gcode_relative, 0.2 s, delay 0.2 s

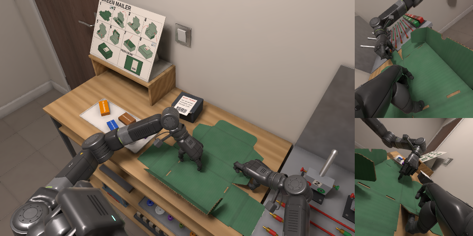R 664 -135 853, 6 40 -91, 13 91 41, 26, tips 16 18 106, 16 75 108, 6 43 74, -10 41 66, -22 39 60. L 599 59 837, 1 0 -100, -8 100 0, 43, tips 16 -8 124, 14 -88 125, 6 -44 73, -10 -41 65, -21 -39 59. Base. Camera 142 -248 1686, 53 44 -73, 63 -77 0

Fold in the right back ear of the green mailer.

T1 G91 G1 X1.5 Y18.0 Z7.3 A1.2 B-0.2 C-0.1 S25.2
T2 G91 G1 X0.0 Y0.0 Z0.0 A0.0 B0.0 C0.0 S47.9
